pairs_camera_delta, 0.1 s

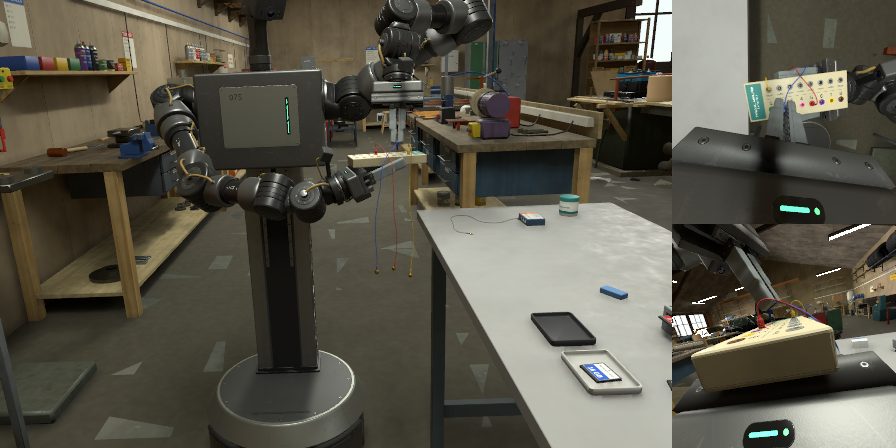R 127 -135 1157, 90 -43 4, 17 26 -95, 60. L 132 -185 1157, -3 99 -12, -98 -1 17, 4. Camera 420, -4 -96 -27

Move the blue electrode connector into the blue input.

R: position x=+0 y=-1 z=+0 rotation rx=+0.0 ry=+0.0 rz=-0.1 grip=-15 | L: position x=+0 y=+3 z=+1 rotation rx=-0.1 ry=+0.2 rz=+0.1 grip=-4
